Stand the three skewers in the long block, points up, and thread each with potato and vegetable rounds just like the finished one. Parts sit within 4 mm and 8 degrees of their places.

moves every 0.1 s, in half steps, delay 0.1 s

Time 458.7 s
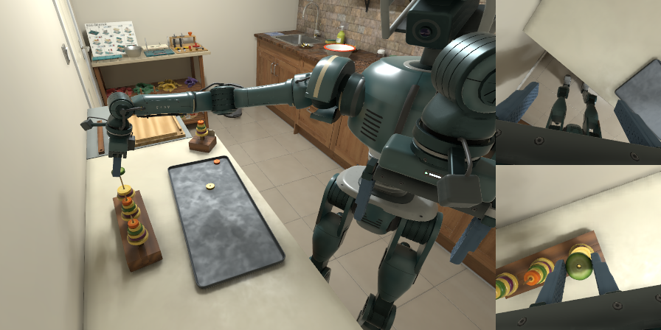C535 R402627425473596491465499593037e484583464 L559572317501600500419501558110e633528316

R500516500
R500520500
R500524500
R500532500
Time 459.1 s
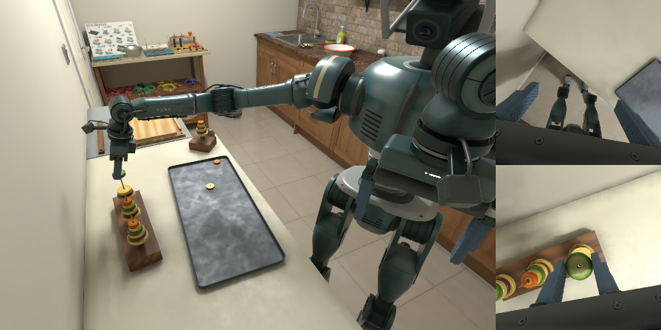C535 R402631425473596490464499593037e484583464 L559572317501600500419501558110e633528316

R500540500
R500548500
R500550500
R500538500
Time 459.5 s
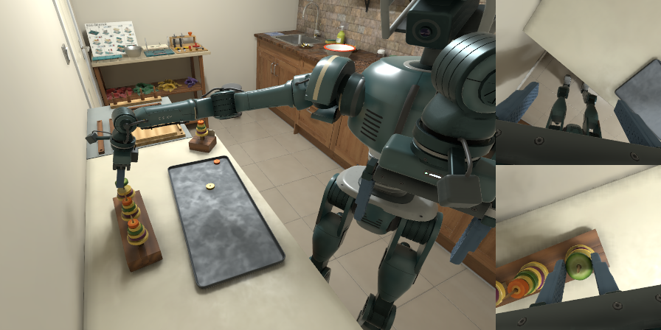C535 R402640425473596490464499593037e484586463 L559572317501600500419501558110e633528316

R501522502500500500516
hold
R502502499
hold
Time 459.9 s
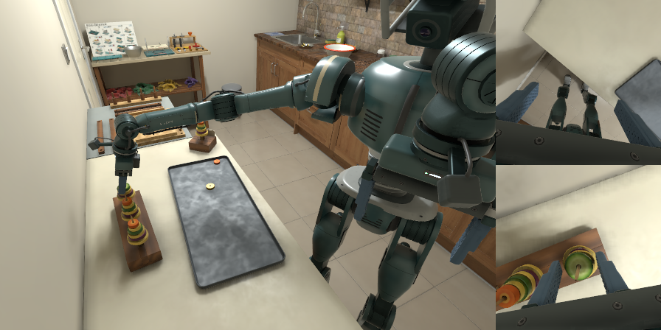C535 R402644425473596490464499593053e485588463 L559572317501600500419501558110e633528316

R500500500
hold
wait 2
R500484500
R500466500
